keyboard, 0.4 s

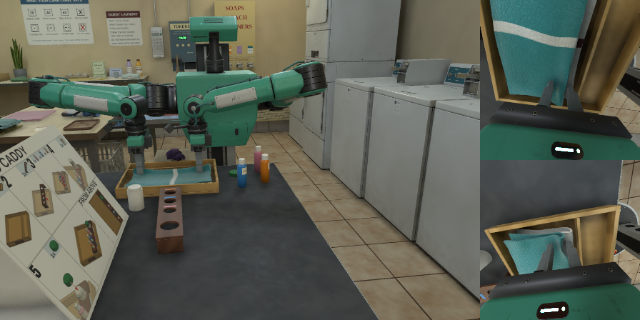R -339 393 1157, 0 100 1, -12 -1 99, 26. L -145 397 1177, 0 100 1, -10 -1 99, 26. Base. Camera 443, -1 30 95, 100 2 0

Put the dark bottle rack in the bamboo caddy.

R> d1 r22 s1 z3 L> d1 r20 w1
